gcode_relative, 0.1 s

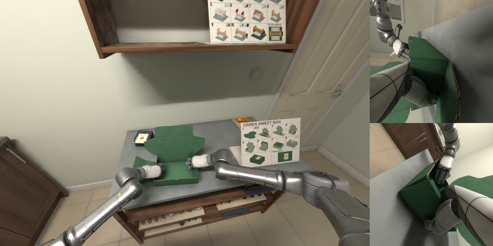R 614 -78 34, 48 11 -87, -4 99 11, 23, tips 16 33 133, 25 72 135, 6 73 135, -11 70 131. L 605 155 25, 75 1 -67, -1 100 0, 0, tips 17 -40 134, 25 -55 135, 6 -56 134, -12 -55 132. Base. Camera 143 -2 716, 81 -2 -59, -3 -100 0

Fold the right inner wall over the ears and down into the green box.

T1 G91 G1 X-0.3 Y-1.1 Z0.9 A1.7 B-3.0 C-0.4 S16.2
T1 M100 (thumb) 0.4 1.5 -0.2
T1 M100 (index) 0.2 -0.9 -0.6
T1 M100 (ring) 0.0 -1.2 0.0
T2 G91 G1 X-0.5 Y-0.4 Z0.1 A0.1 B-0.3 C-0.2 S0.0
